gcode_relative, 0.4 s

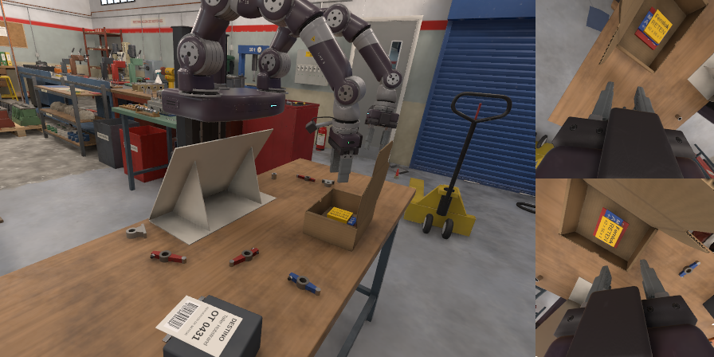R 482 -62 207, -1 12 -99, 69 -72 -10, 54. L 498 204 238, 2 -20 -98, -89 -46 8, 39. Base. Camera 740 -794 463, -52 77 -36, 81 58 7

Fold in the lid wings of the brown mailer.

T1 G91 G1 X25.8 Y-42.5 Z36.6 A4.1 B-5.0 C25.1 S40.7
T2 G91 G1 X49.1 Y-17.3 Z6.9 A-2.3 B-5.8 C-21.4 S34.0
